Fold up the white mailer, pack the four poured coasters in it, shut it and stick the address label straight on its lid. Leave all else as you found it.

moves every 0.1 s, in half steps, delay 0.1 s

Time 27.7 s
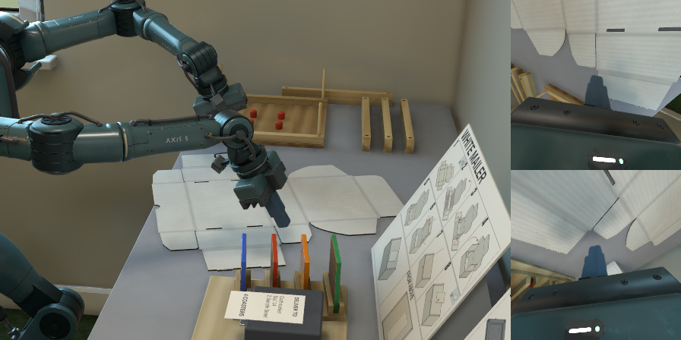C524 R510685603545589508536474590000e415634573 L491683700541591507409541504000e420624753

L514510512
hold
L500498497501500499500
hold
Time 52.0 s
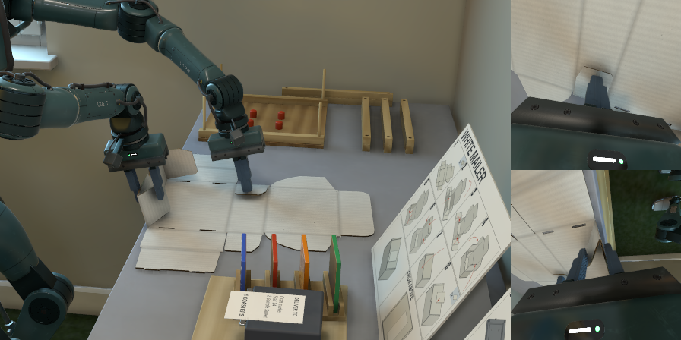C524 R445682628520597513402519510041e404610554 L494693660524596489403525507000e431616716

R525446504504496516534 L504512502500500494500
R535470509507496526500 L504512504497500494500
R549492515509496524500 L505512506497500494500
R559508520506496516500 L509508510500500494500
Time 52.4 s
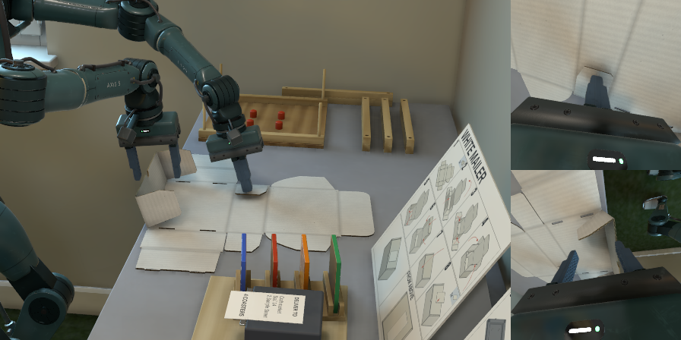C524 R449673628509598515401508508073e406607556 L494693660528595489404528506000e431615718

R558526523502498509500 L515484519
R548540526e525518551 L518458532
R528554528e519522545 L522446548
R517562528 L526456558
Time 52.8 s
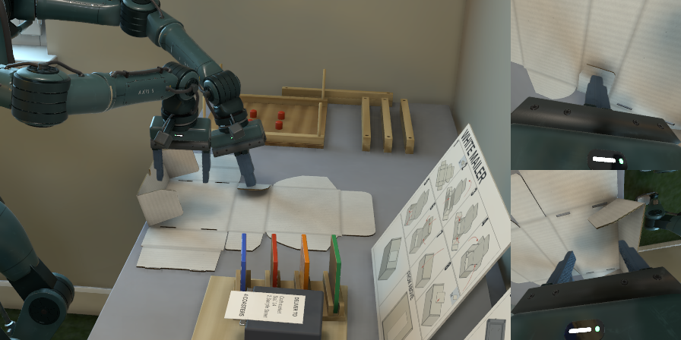C524 R462679634500598518400499506080e413612570 L497687664530595489405531506000e431611723

R512568525 L543476553
R508564520 L555494534
R505556514 L556508508
R502544509 L550514490
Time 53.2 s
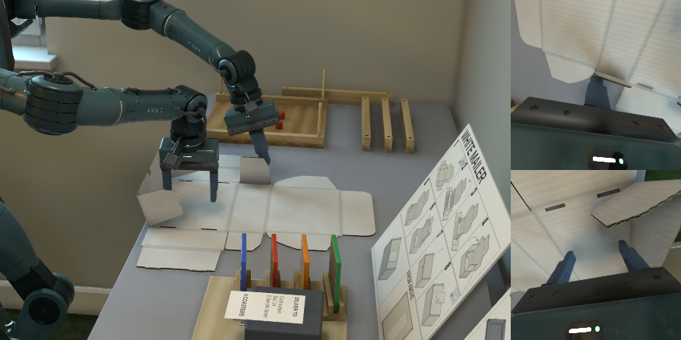C524 R464692639501598518400500506080e414620576 L506683674530595489405531506000e431613720

R501536504 L530512486
R501530501 L510506491
R501532501
hold
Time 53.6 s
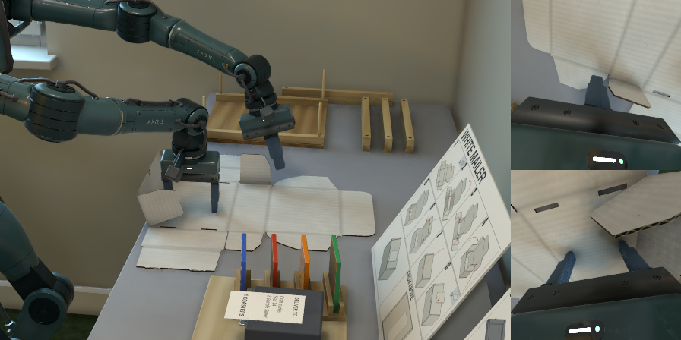C524 R464696640501598518400500506080e414622578 L511685672530595489405531506000e431616712

hold
hold
hold
hold
L506504500
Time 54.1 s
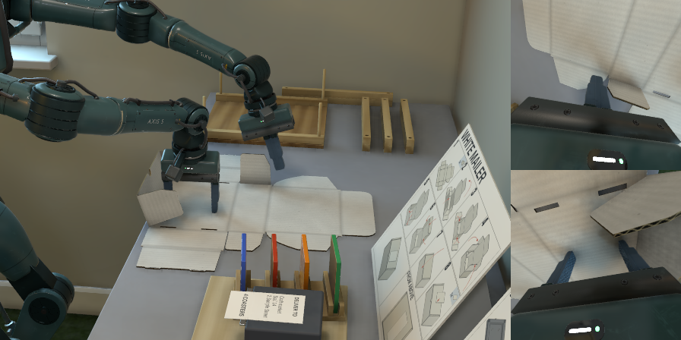C524 R464696640501598518400500506080e414622578 L511685672531595489405531506000e431616713

L508506500
hold
hold
hold
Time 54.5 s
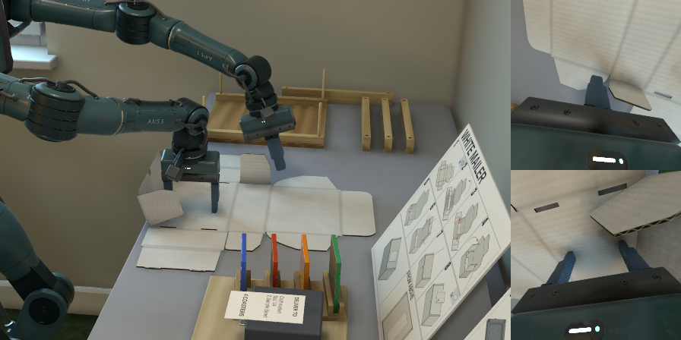C524 R464696640501598517400500506080e414622578 L512685672531595489405531506000e431616711

L493512504500500503500
L481516506501502507500
L473500506502502511500
L470478503501500513500
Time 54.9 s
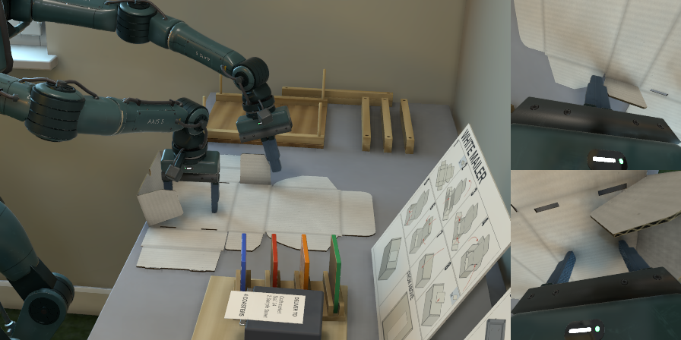C524 R464696640501598517400500506080e414622578 L508686673527596490404527507000e431616715

L467470503499500514500
L466472504501500513500
L462478502
L457482504500500497500
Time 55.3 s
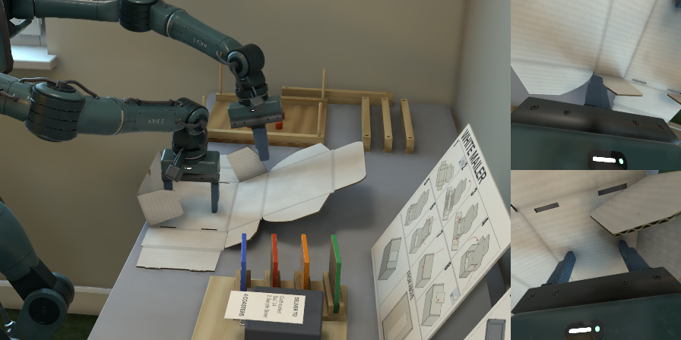C524 R464696640501598517400500506080e414622578 L501679673520597490403521507000e431611720

L453492505499500487500
L450500505499500482500
L450508505498502477500
L450516505497502476500
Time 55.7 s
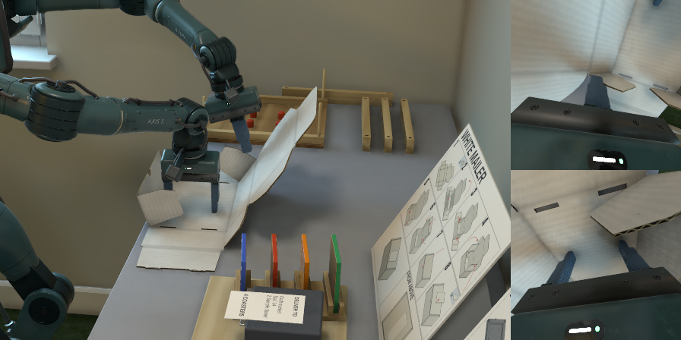C524 R464696640501598518400500506080e414622578 L490676674535593489407536507000e428604737

L452528503498500477500e485492540
L459536502499500482500
L474534502498502491500
R500532503
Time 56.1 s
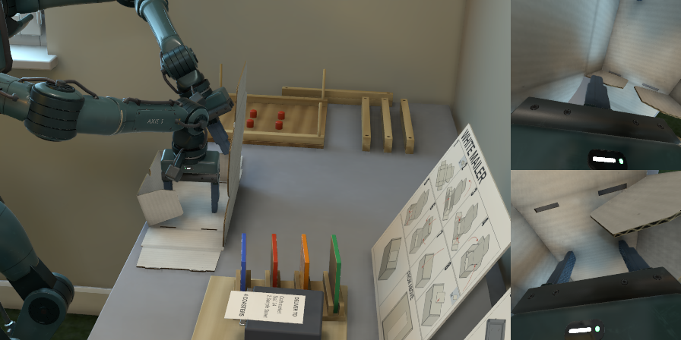C524 R464696640501598518400500506080e414622578 L482678675548587488413549507000e426603743

L503522500501500504500
L503522500
hold
R501526501500502500464
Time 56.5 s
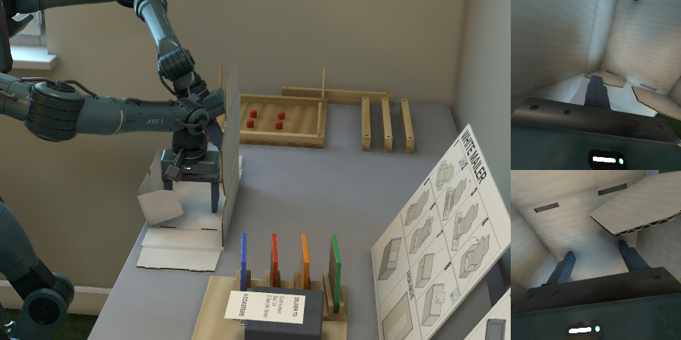C524 R464696640501598518400500506080e414622578 L481678675549586487413550507000e425603744

R501500501
R503466500501502499500e501476486
R503428492506506495500e496458463
R498410477510514491500e486450437
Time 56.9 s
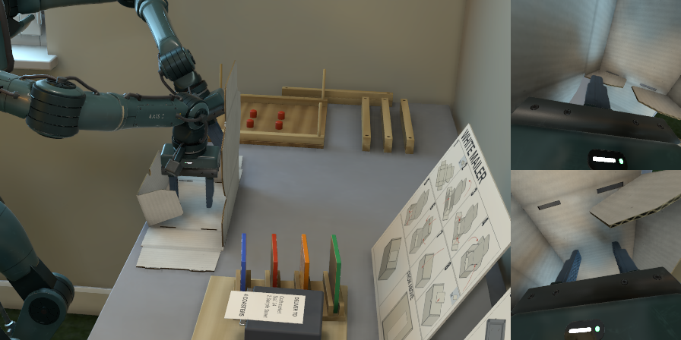C524 R464691640502598518400500507054e415620577 L481678675548587487413549507000e425603744

R493420460512520489500
R491434446512522489500
R493454436512526492500
R496470430515530492500
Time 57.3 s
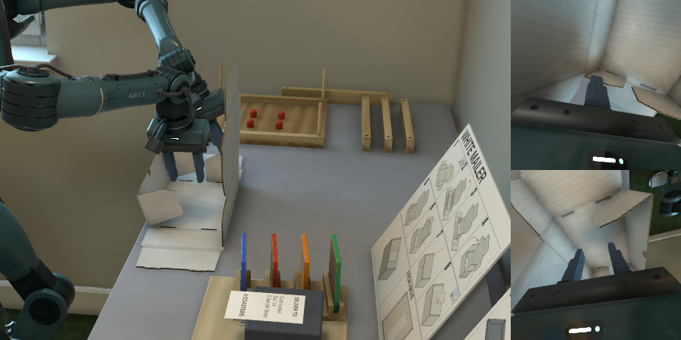C524 R462673629514596526404508526044e407610557 L481678675548587487413549507000e425603744

R498486429516532494500
R502500434516532494500e448500439
R513508440515534492500
R525516442513534494500
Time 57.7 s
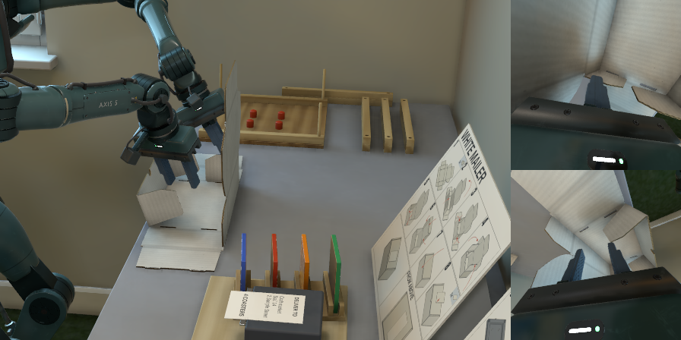C524 R462672614527591532414509550044e396610544 L481678675548587487413549507000e425603744

R538524444517530498500
R551528446524526503500
R562534449528524507500
R568540459528520510500
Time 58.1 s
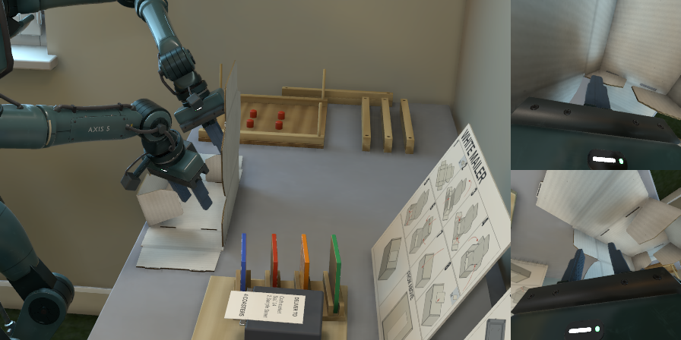C524 R470676604533586538425500566044e392614541 L481678675548587487413549507000e425603744

R556544490524518508500
R536544516518518508500
R504530531510516508500
R482518530505516506500e500494497
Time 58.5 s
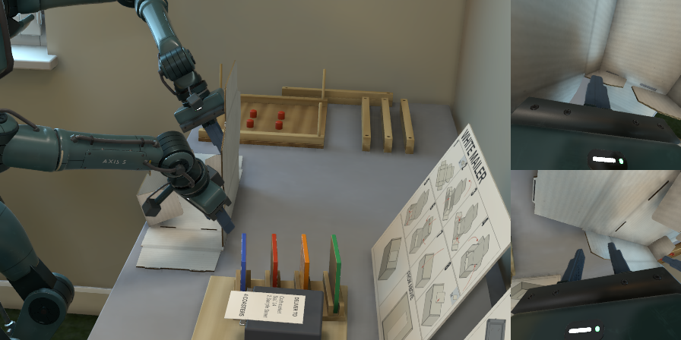C524 R479685604534582547436483575044e395623547 L481678675548587487413549507000e425603744

R468510527504522507500
R462508527504526507500
R467508532504530504500
R476508536501532501500
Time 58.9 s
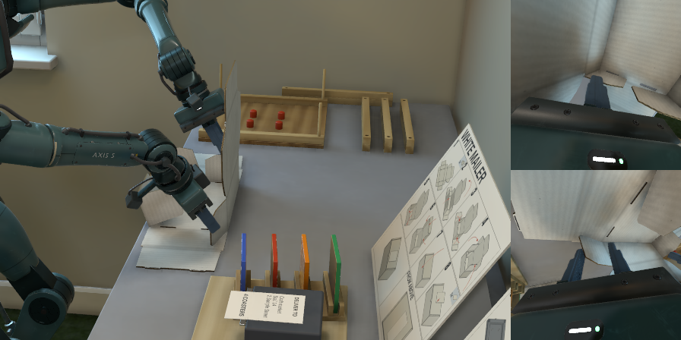C524 R472686609540582541453480586044e393619543 L481678675548587487413549507000e425603744

R484508530497532500500
R488506525494532497500
R490506522493532495500
R492506521490534495500
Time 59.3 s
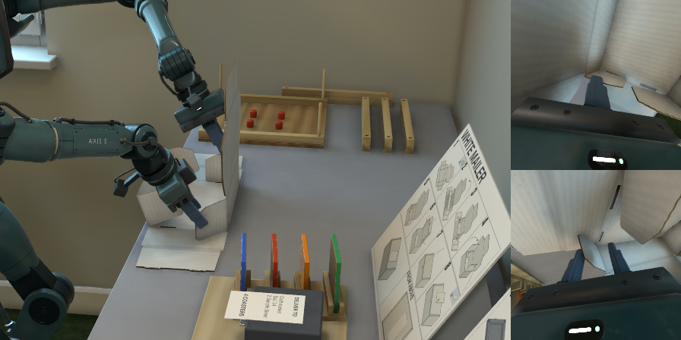C524 R469687614549582528472484595044e394619544 L481678675548587487413549507000e425603744

R496506520487534498500
R498506518486534499500
R502506517486532499500
R502506517487530498500
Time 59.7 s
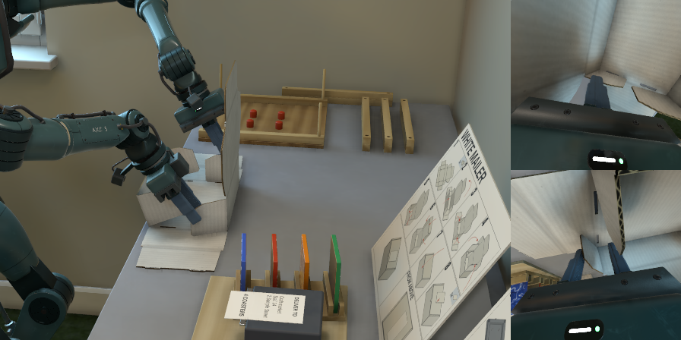C524 R468687618556582507496494600044e399623550 L481678675548587487413549507000e425603744

R502504509492520500500e523502531
R503504503
R503502500500500500500
hold
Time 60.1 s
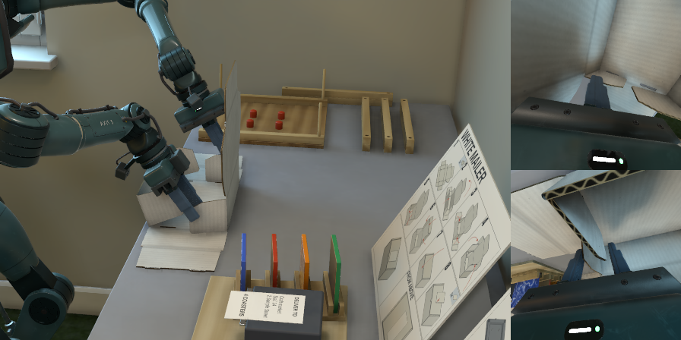C524 R468687619557582496508499600044e404624557 L481678675548587487413549507000e425603744

hold
R496502498498500489500
R487498498497500476500
R487496501499500472500
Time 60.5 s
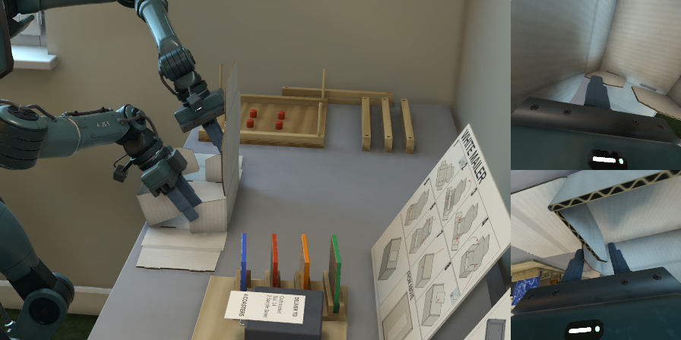C524 R467687619564576495508500600044e402626555 L481678675548587487413549507000e425603744

R497496500497500473500
R504506499498502486500
R508518500500500500500
R517528501502500514500
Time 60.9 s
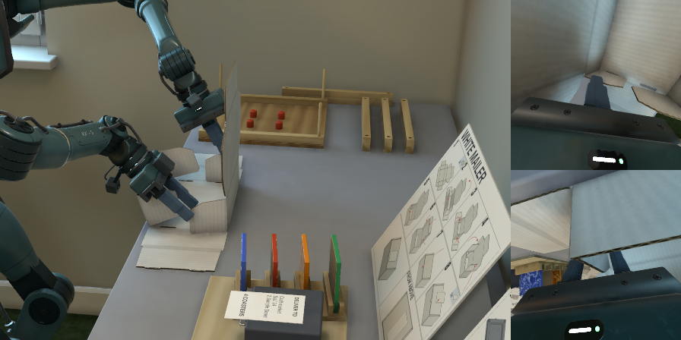C524 R466688619572569494508500600044e401629555 L481678675548587487413549507000e425603744

R521536500503500524500e515492516
R520544498503500530500e518490519
R516544499503498530500e516494521
R507534499502498520500
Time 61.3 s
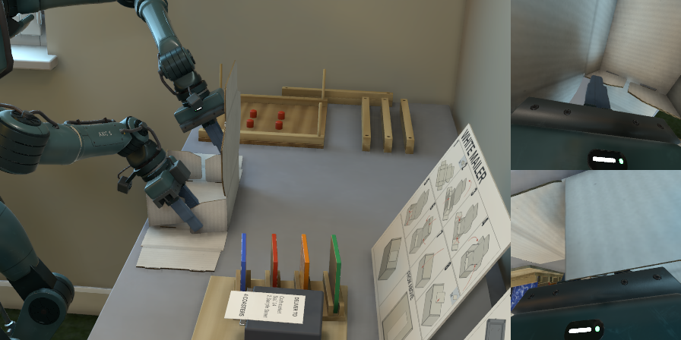C524 R471694619558582496508499600044e404627559 L481678675548587487413549507000e425603744

hold
R503518497
hold
R504516499499500499460
R500512500499500499460
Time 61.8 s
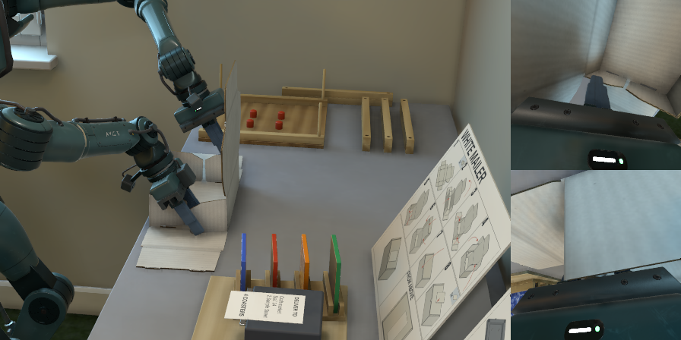C524 R470695619555584497507499600044e404627559 L481678675548587487413549507000e425603744

R497508503499500499460 L503520497
R496506504499500499490 L502518496
R496510504499502499490 L502518493
R499510501499502499477
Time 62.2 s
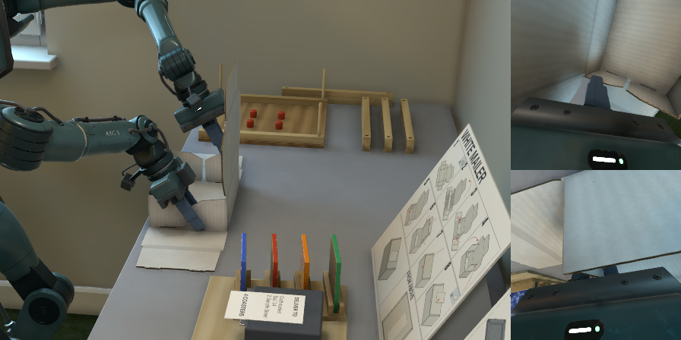C524 R470694620554584497507499600024e404626559 L481678674548587488413549506000e425603744

hold
hold
hold
hold
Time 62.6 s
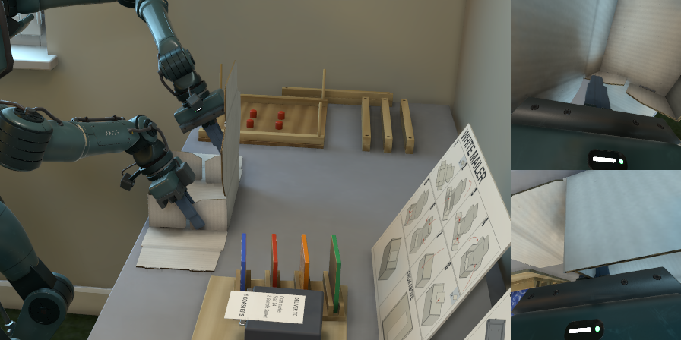C524 R470694619555584496508500600003e404626559 L481678674548587487413549506000e426603743

hold
L501482499501500501540
L501450499499498501540
L501452499490488504540
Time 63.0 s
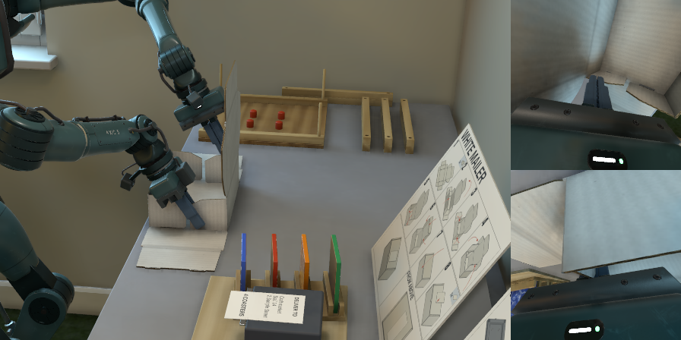C524 R470694619555584495508500600002e404626559 L481675673548587488413549506006e426602744

L498478507484476506540
R498512504 L497496514481472506533
L492498518480470508500
L489498526480470508500e484502530
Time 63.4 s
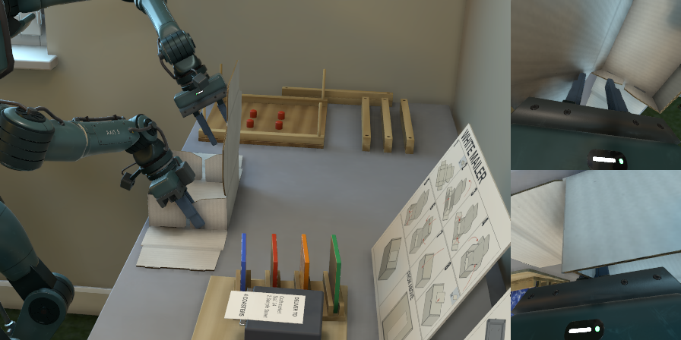C524 R470694620555584495508500600002e405626559 L480670675546587485412544486042e424600747

L490498531480470508500e481498533
L487498533480470508500
L486498535480470508500
L487500536480470508500
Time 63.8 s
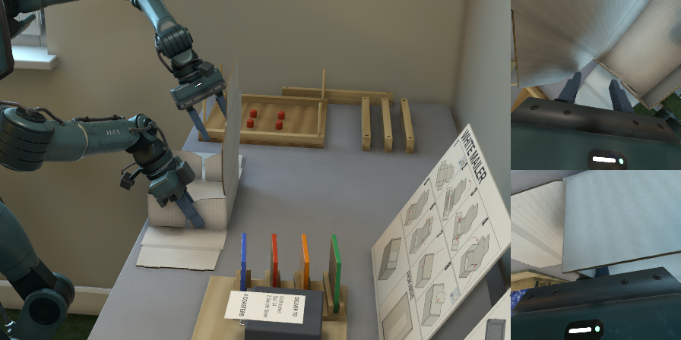C524 R470694620555584496508500600002e405627559 L477669683545588482417534457052e418601757

L491502538480470508500
L494502538481470509500
L495502537481472509500
L498502534481472512500
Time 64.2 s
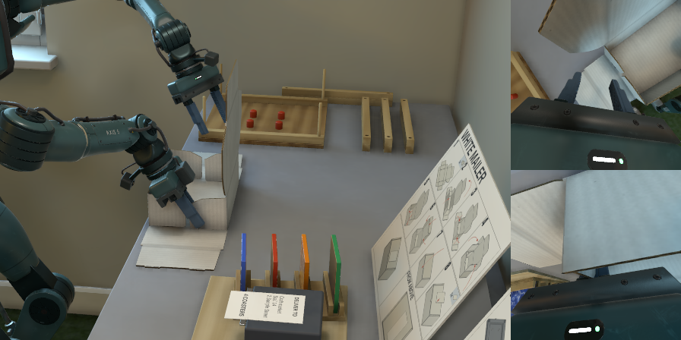C524 R470694620555584496508500600002e405627559 L475669691544587479427520435052e412603765

L501502531484474515500
L504504531485476519500
L506506533486476523500
L508508533485476525500
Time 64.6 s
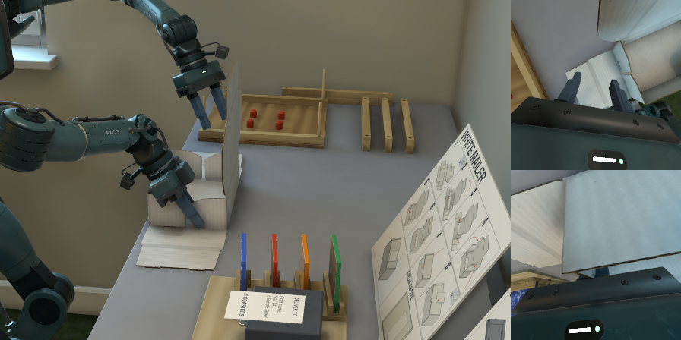C524 R470694620555583496508500600002e405627559 L475669698537590476438505422052e410604768

L511508533485476525500
R500512494503500500500 L511510536486476523500
R499512490504500499500 L511510536486476523500
R499512484504500499500 L513510535486476523500
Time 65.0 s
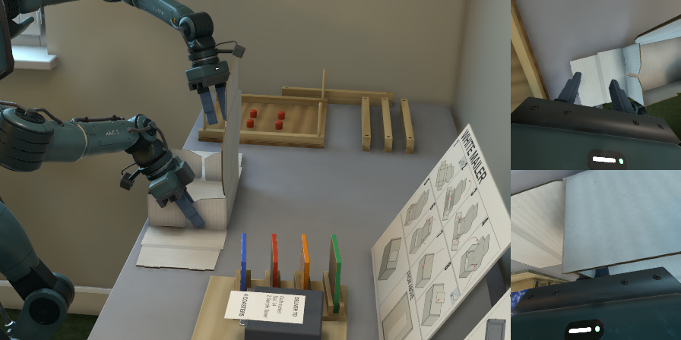C524 R470694620555583498508498600002e404627558 L478671706524592470456483412052e408606769

R498512483506500500500 L515512535486476523500
R499512484513500499500 L517514533485478522500
R499512487520502498500 L517514536483476523500
R501510489526502498500 L520514536486476523500
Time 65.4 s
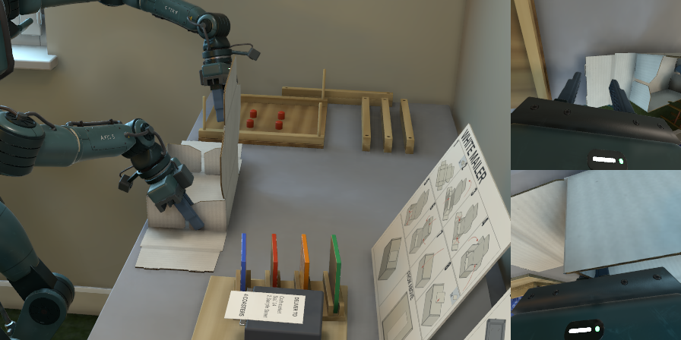C524 R470694618556583504507490599002e402627555 L481673713515592464474468409052e409608769

R499510490527500497500e472504469 L521514535488478522500
R500510492529500496500 L516512523491486517500
R500510492527500497500 L509508513495492507500
L504502504499496501500
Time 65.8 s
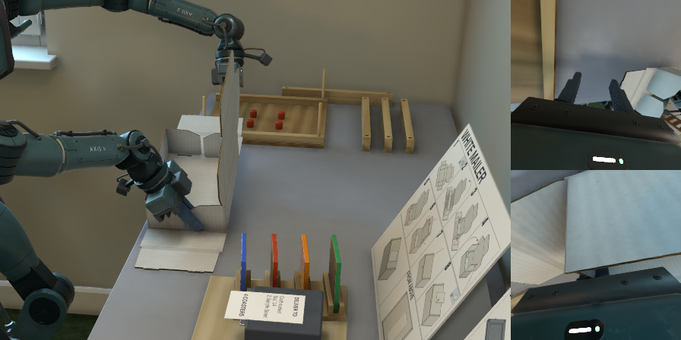C524 R469694617557579523507467594002e395628548 L485675719507590457492458410052e411611766

R500510494504502499500
hold
hold
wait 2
L499500499
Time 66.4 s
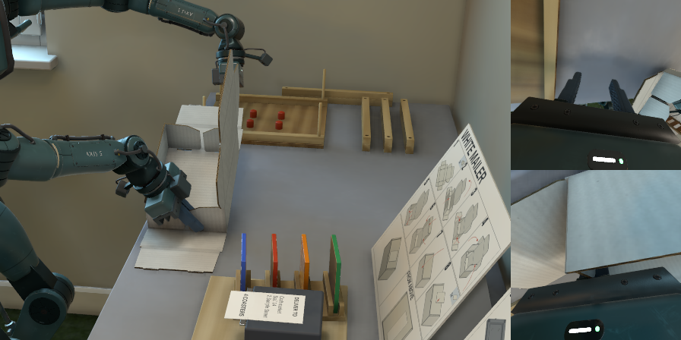C524 R469694617557578525507465594002e394629547 L485675720507590457493458410052e411611766

hold
hold
hold
L500504476500502500500
L501504456e512494486
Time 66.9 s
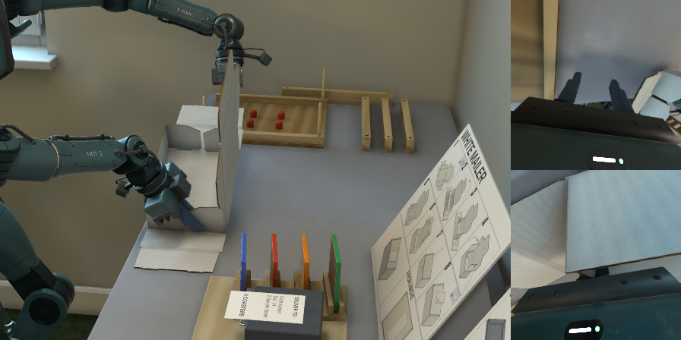C524 R469694617557578524508465594002e394629547 L484675719508590457493458410052e411611766

R501510499493500501500 L501490459496498496500
R501510499487500501500 L500474476493494490500
R500510500480500502500 L495474480489492485500
R500510500477500502500 L492482467487490482500
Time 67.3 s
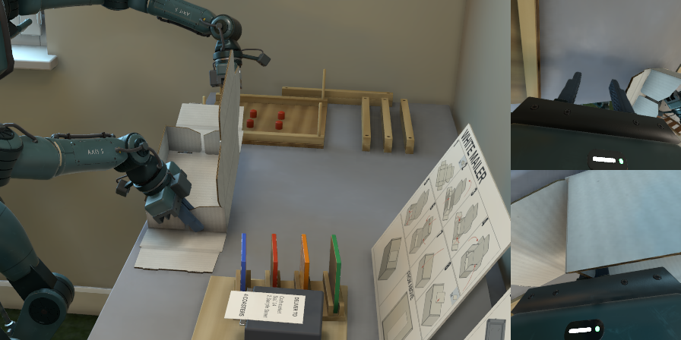C524 R469694617557580519508471595002e396628549 L484672712513588454492455411052e409609768

R500510500474500502500 L483492448485488481500
R500512500473500503500 L475500434484488479500
R500512500473500503500 L472506425487490482500
R500512500479500503500 L475508422489492485500
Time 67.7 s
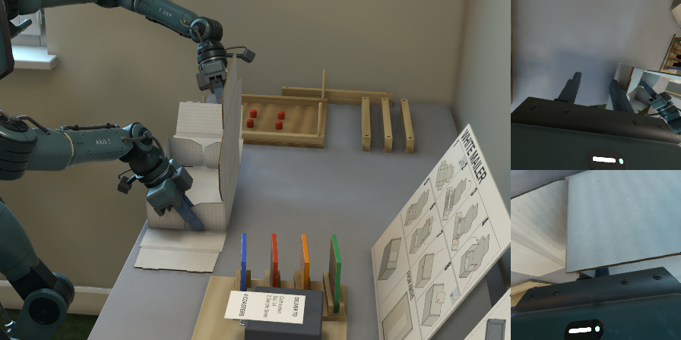C524 R470694617556583506508487599002e400627553 L480671702528581448493448415052e405610772

R500512500486500502500 L480508421492494488500
R499512499490500501500 L484510423495496494500e525496477
L489508429500498497500
L494506437507498499500
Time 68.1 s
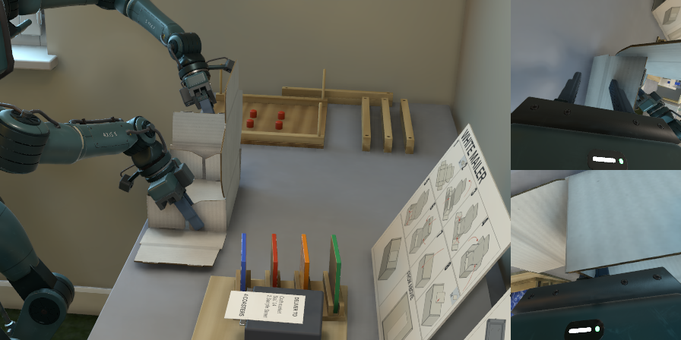C524 R470694618555583496508500600002e403627558 L475672684537575445492443418052e409610768

L495514447516500499500
L495522453523502498500
L496530460528502499500
L496532463533502497500
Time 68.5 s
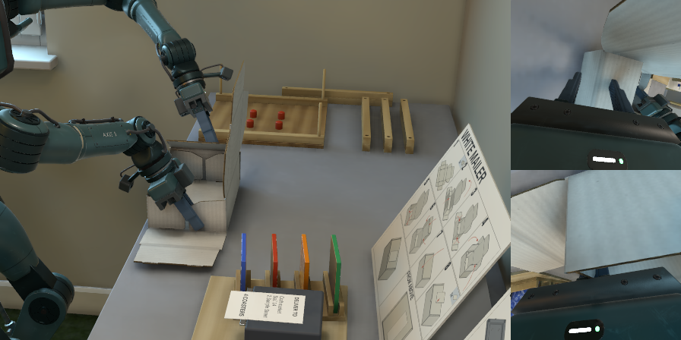C524 R470694617555583496508499600002e403627557 L475675676539580453492452412051e415609761

L496534469536502497500
L496540474537502499500
L498542486538500500500e536496429
L502534496537500499500e530494435
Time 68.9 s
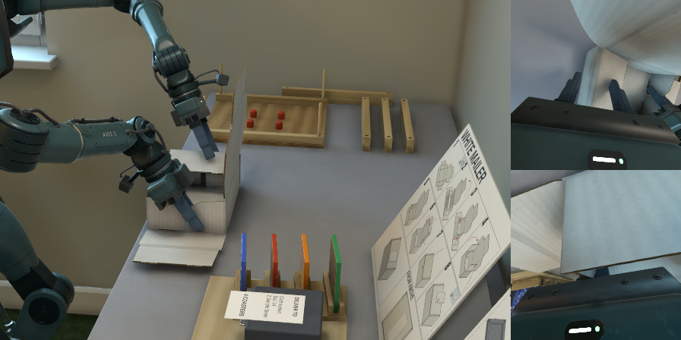C524 R470694616555583494509501600003e403626557 L474680670541588477491479403052e424608746

L501522501526500498500e517492460
Re503502503 Le508500485
hold
hold
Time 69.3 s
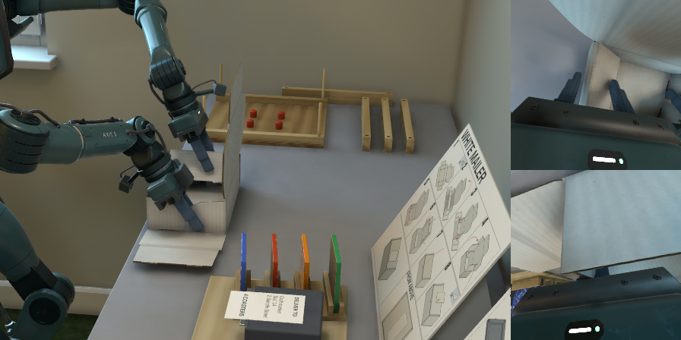C524 R470694616555583494509501600002e403626557 L474683669542590488490492401052e427607741

L505522509510500502480
L506538513517500501500
L506550513514498501500
L505550514
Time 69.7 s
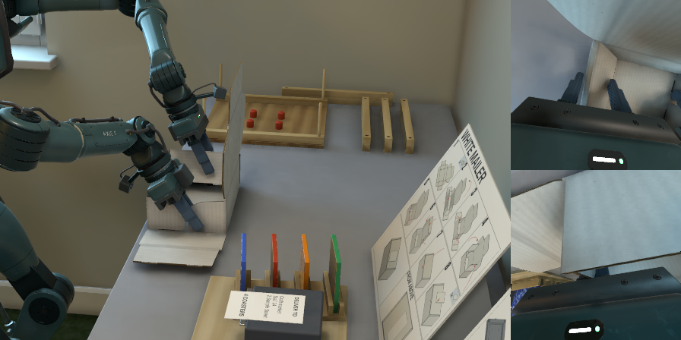C524 R470694616555583494509501600002e403626557 L474687670543590494490498401037e428609738

L504536510
hold
R500512506501498501500
hold
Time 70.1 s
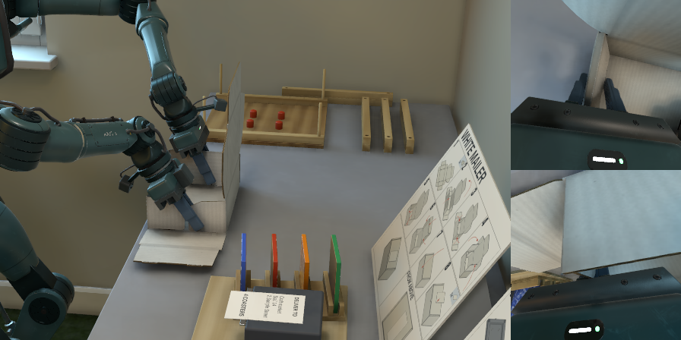C524 R470694617555583495509501600002e404626558 L474691670543590495490499400033e428611737

L503506506503500500468
L504506510
L504504516
L504504513
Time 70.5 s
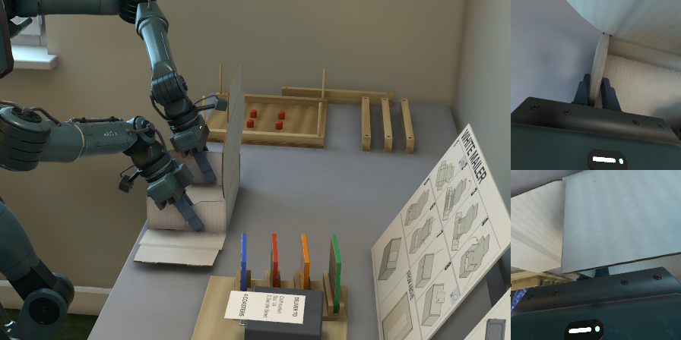C524 R470694617555583495509501600002e403626558 L475691673542591496492500400013e427611738

L504502510
hold
L504502507501500499500
hold
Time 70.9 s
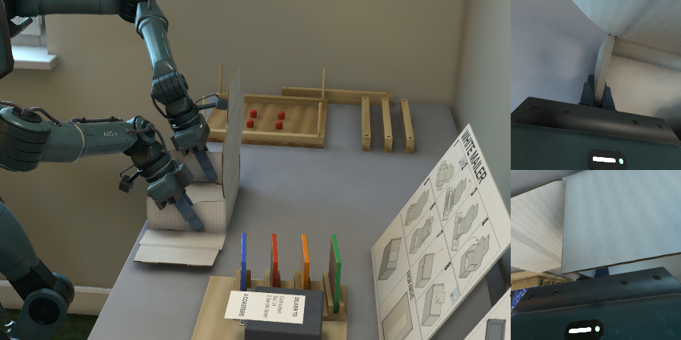C524 R470694617555583495509501600002e404626558 L475691673542591496491499400008e427611739

hold
R500506503501498501540 L503512503501500499508
R500498503501498501540 L503520503
R501492501501498501540 L504530502
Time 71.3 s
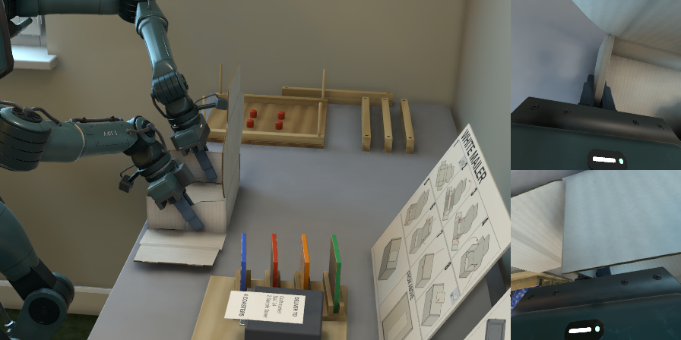C524 R469694617555583495508500600015e404626558 L475691673542591495491499400009e427611739

R504486499500500500537 L503538500501500499508
L501540501
hold
R504504499501500501500
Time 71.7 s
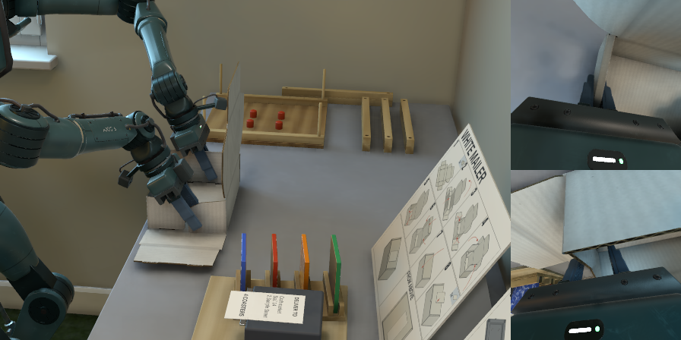C524 R469691617555583495508501600047e404625557 L475692673543590495491499400009e427611739

hold
hold
hold
hold
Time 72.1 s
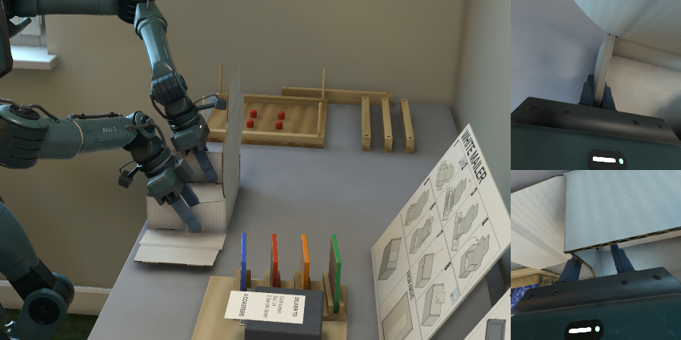C524 R469691617555583496508500600052e404625557 L475692673543590496491499400009e427611739

hold
R507504499
hold
R506506500
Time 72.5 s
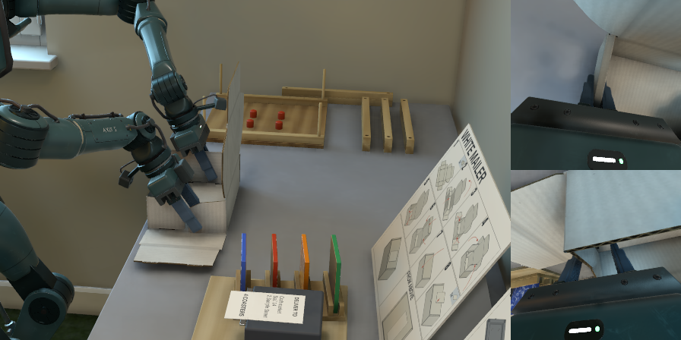C524 R470691617555583496508500600052e404625557 L475692673543590496491499400009e427611739

hold
R504504499
L503538500501500501509
L503540500
L503542500
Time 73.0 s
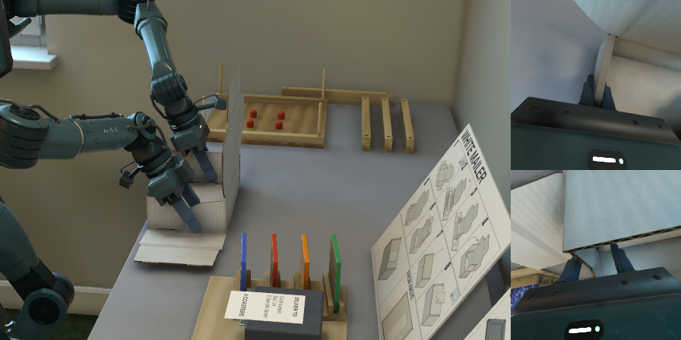C524 R470692617555583496508500600052e404625557 L475692673543590496491499400009e427611739

hold
hold
hold
hold
R502486514 L503524500501502499490e502506493
